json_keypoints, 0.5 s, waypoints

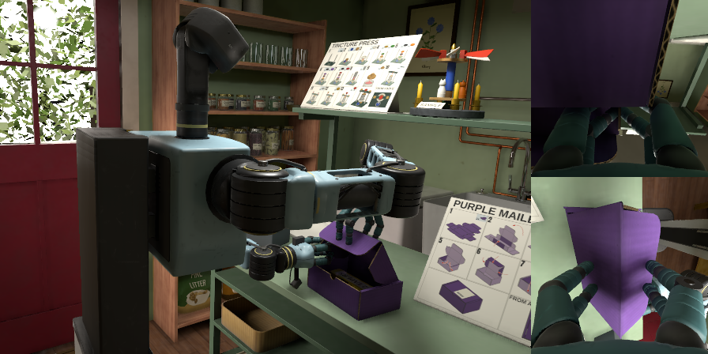R 497 -28 169, -19 1 -98, -98 2 19, 67, tips 18 -41 131, 19 42 131, -19 42 131, -19 -40 131. L 491 71 112, 100 4 2, -4 100 -3, 0, tips 19 6 131, 19 -6 130, -19 -7 131, -19 6 130. Base. Camera -274 -795 518, 53 83 -18, 85 -53 4
{"right": {"points": [519.0, -28.8, 287.4, 539.5, -28.9, 161.3, 453.7, -27.1, 177.6], "thumb": [18.3, -41.5, 130.9], "index": [18.6, 42.0, 130.8], "middle": [-18.6, 42.2, 131.1], "ring": [-18.6, -40.5, 130.7]}, "left": {"points": [371.3, 66.6, 109.9, 490.8, 81.1, 112.1, 491.5, 61.1, 112.8], "thumb": [18.7, 6.4, 130.6], "index": [18.6, -6.5, 130.4], "middle": [-18.6, -6.8, 130.6], "ring": [-18.6, 6.1, 129.9]}, "base": [0.0, 0.0, 0.000]}

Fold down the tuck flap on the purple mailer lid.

{"right": {"points": [515.6, -28.4, 284.7, 536.7, -28.7, 159.6, 455.9, -27.0, 172.8], "thumb": [18.3, -36.5, 130.9], "index": [18.6, 41.1, 130.8], "middle": [-18.6, 43.2, 131.2], "ring": [-18.6, -35.5, 130.8]}, "left": {"points": [371.3, 66.6, 111.0, 490.8, 81.1, 112.9, 491.5, 61.1, 113.6], "thumb": [18.7, -1.6, 127.1], "index": [18.6, 6.5, 123.4], "middle": [-18.6, 5.2, 124.6], "ring": [-18.6, -5.4, 123.9]}, "base": [0.2, -0.1, 0.000]}
